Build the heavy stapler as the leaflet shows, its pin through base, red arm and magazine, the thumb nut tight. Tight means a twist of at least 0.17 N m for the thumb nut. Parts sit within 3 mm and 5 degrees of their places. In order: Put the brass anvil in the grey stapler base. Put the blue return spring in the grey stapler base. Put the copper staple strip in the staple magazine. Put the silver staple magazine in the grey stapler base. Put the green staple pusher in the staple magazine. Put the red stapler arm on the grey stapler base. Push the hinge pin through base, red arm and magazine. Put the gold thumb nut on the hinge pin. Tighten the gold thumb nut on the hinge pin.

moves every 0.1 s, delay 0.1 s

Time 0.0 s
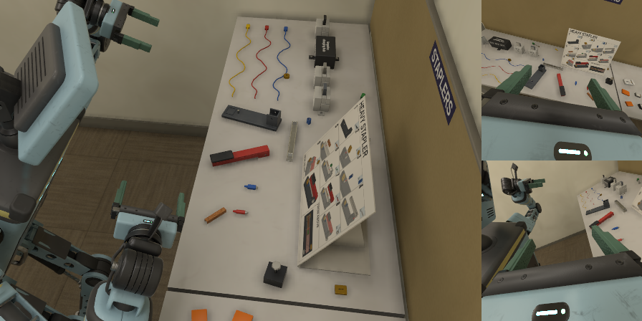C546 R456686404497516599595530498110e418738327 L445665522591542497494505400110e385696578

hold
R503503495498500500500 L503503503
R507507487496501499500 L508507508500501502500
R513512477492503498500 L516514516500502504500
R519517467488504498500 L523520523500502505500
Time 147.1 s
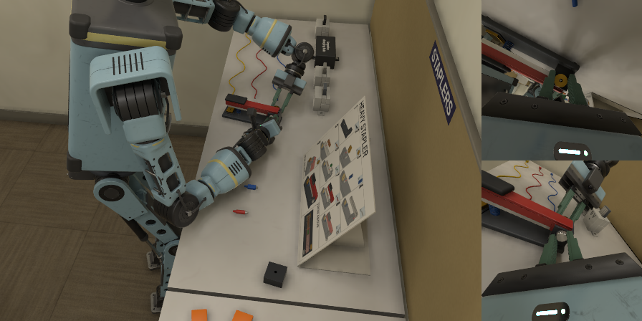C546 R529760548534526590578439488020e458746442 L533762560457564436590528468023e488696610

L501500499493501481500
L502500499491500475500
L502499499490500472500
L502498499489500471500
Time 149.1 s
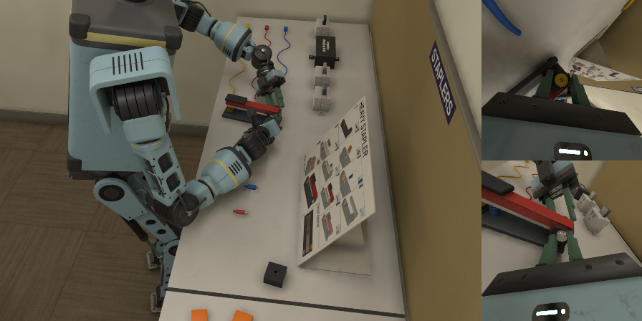C546 R529760548534526590578439488020e459746442 L535762559522543413562424478033e455711635

L499501500509500526500
L499501500510501527500
L498501500510501527500
L498501500510500527500
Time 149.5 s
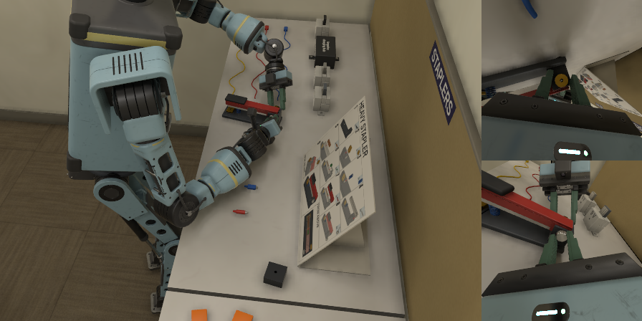C546 R529760548534526590578439488020e459746442 L534762560501560420585457469033e466702634

L498501500510500528500
L499500500510500527500
L499500499509500527500
L498500499509500525500
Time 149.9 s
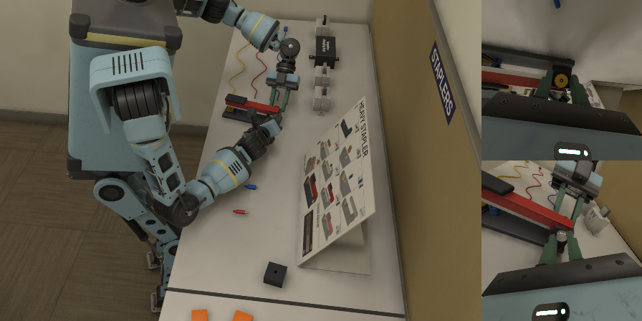C546 R529760548534526590578439488020e459746442 L534762560475567430594500466033e479696624

L498500500507501520500
L499500499505501515500
L499501499503500508500
hold
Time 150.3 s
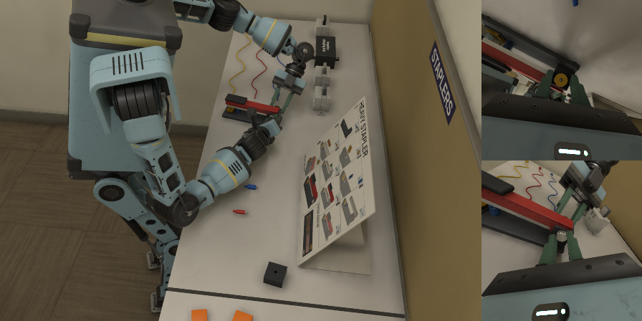C546 R529760548534526590578439488020e458746442 L533762560456564437590529468033e488695610

hold
L500500499499501500500
hold
hold
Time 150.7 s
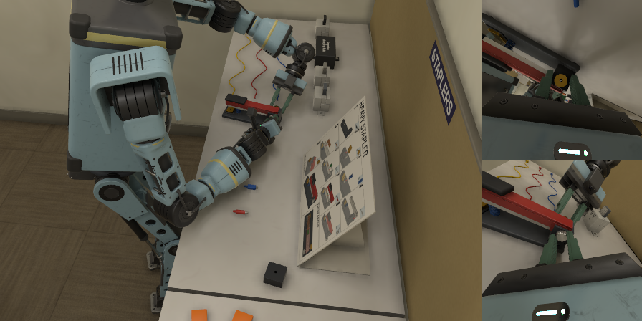C546 R529760548534526590578439488020e458746442 L533762560456564437590530467033e488696608

L499500499498500495466
L500500499496500489500
L500501499494500483500
L501501499492500479500
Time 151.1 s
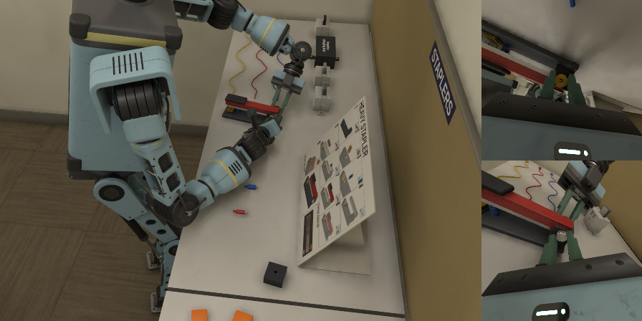C546 R529760548534526590578439488020e458746442 L533763560463566435592519467023e486695613

L501499499491500476500e478500533
L501498499491500475500
L501497499491500475500
L501498499490501475500
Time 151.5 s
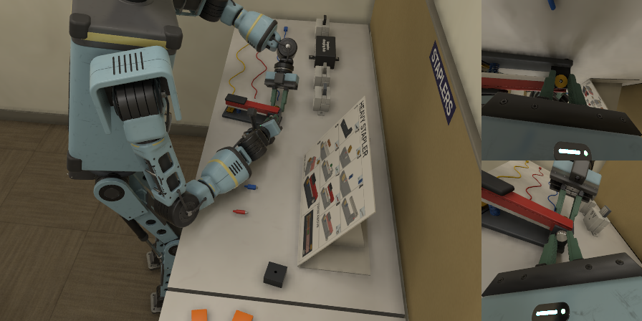C546 R529760548534526590578439488020e459746442 L534763560486566426593482467024e477696626

L501499499491501475500
L501499500492500477500
L500499500493500481500
L500499500494500485500
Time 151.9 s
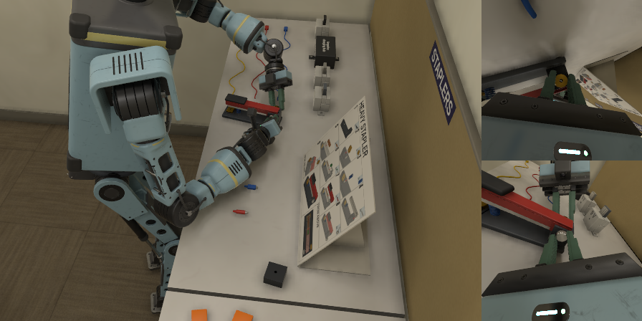C546 R529760548534526590578439488020e458746442 L534762560507557418581449471023e467701634

L500500500497500491500
hold
hold
R500499501500500500520 L500501500500501498517
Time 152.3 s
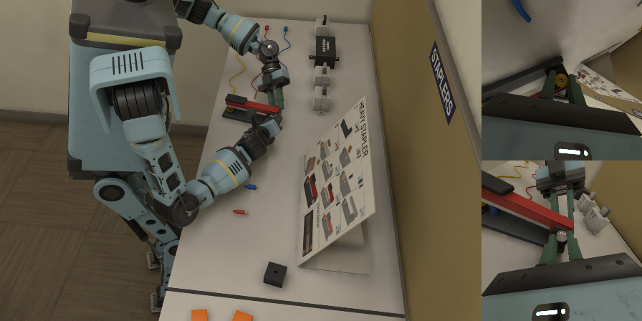C546 R529760548534526590578439488020e459746442 L534762560513554416576441473023e462704636

hold
R500500500
hold
hold
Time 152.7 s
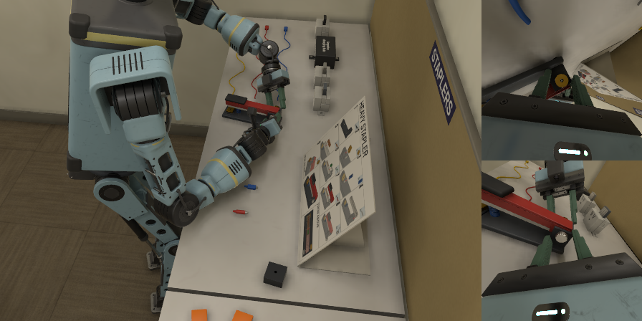C546 R529760549534526590578439488040e459746442 L534762560513553416575439473040e462704635

hold
R499499497 L499497503
R496497490 L498494509
R495494485 L498489514500500501500
R495491482 L499486516500499502500
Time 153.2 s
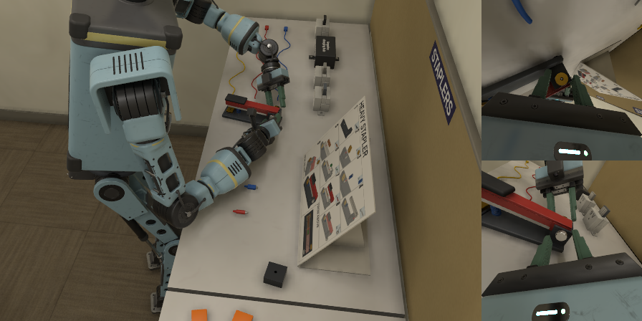C546 R529760546534526590579439488040e458746440 L534761561513553416575439473040e461703637

R501487479 L505479513
R510482473 L514471506500500501500
R518481467e509492477 L523465501
R522484463e512489474 L529464500501500501500
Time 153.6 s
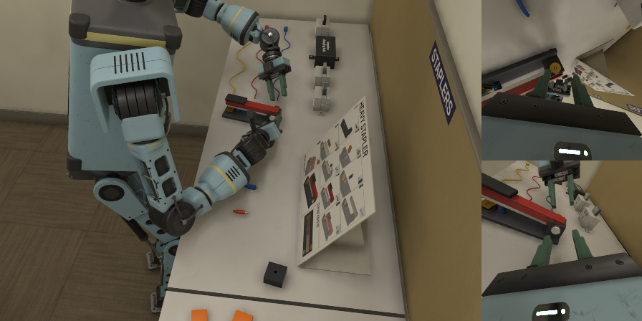C546 R529754537534526590578439488040e457744432 L537752567513554416576441473040e462698640

R522490463 L530466501501500501500
R522494465 L529468500
R517501472 L524475500500500501500
R511506481 L517481500
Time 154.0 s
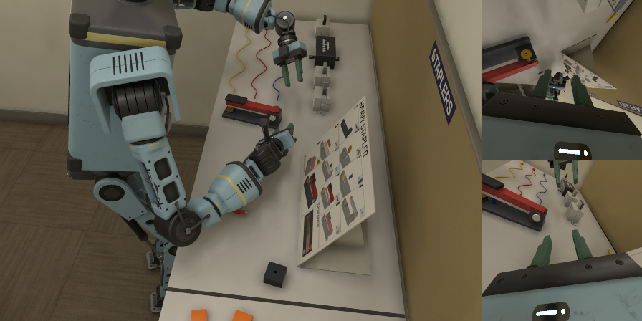C546 R538749521534527590579439488040e462739420 L549737567512554417577442473040e471691635

R505507491 L509489500
R502504497
hold
hold
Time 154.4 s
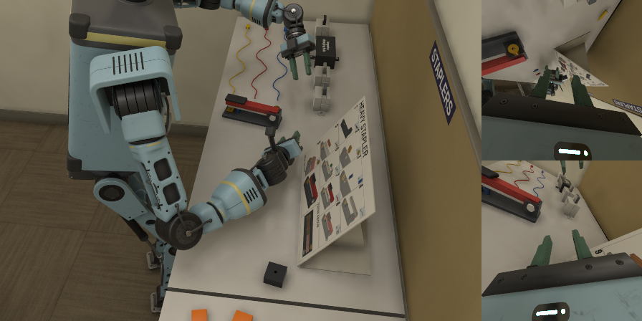C546 R542751516534527590579439488040e463737418 L554732567511555417577443473040e475689633

L495502506502502499500
L489504513505505499500
L482506520509507498500
L476507524512509497500
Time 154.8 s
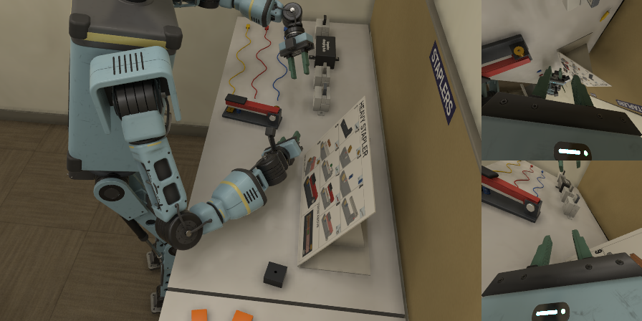C546 R542752516534527590579439488040e463737418 L552732569509557419576443468040e473688634

L473507525513511496500
L473507524513512495500
L473507521513512495500
L473507518514512494500
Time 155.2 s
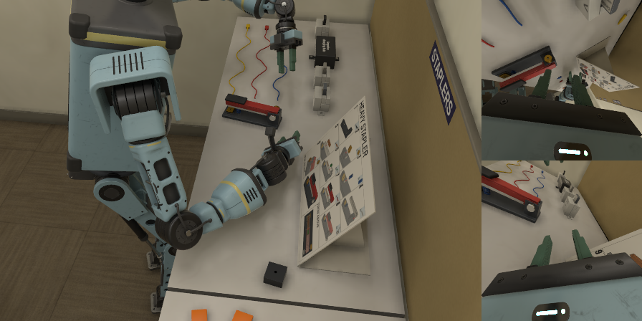C546 R542751516534526590579439488040e463737418 L541735580501571430565446447040e467683641

L474506515513512493500
L474506512513511493503
L476505509512511493500
L477505506512512492500
